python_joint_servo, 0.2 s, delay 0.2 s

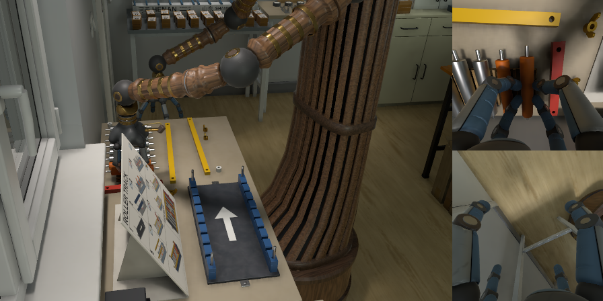R joints 102 46 -112 78 47 -66 -96, 418 -621 655, 0 0 -100, 0 100 0, 195, tips 0 -110 179, 109 0 179, 0 109 179, -109 0 179. L joints 14 65 -101 64 72 -70 -5, 735 -1 824, 0 0 -100, -49 87 0, 33, tips 0 26 178, 27 -2 177, 2 -26 178, -25 2 177. Torso joints 480. Base. Camera 1090 1406 1753, -39 -76 -51, -90 44 3
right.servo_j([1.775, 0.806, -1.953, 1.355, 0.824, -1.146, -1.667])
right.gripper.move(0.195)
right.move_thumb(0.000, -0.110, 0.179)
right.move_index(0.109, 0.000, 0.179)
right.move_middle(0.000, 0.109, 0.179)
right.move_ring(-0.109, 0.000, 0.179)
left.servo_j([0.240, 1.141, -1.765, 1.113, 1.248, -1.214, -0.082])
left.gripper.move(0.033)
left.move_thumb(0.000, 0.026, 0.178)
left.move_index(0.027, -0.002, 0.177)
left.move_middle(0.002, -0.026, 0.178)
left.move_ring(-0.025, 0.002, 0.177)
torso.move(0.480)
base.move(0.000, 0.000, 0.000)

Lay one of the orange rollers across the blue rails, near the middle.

left.servo_j([0.439, 1.200, -1.820, 1.446, 1.218, -1.288, 0.048])
left.gripper.move(0.019)
left.move_thumb(0.000, 0.016, 0.173)
left.move_index(0.015, 0.007, 0.171)
left.move_middle(-0.004, -0.011, 0.170)
left.move_ring(-0.013, -0.006, 0.171)
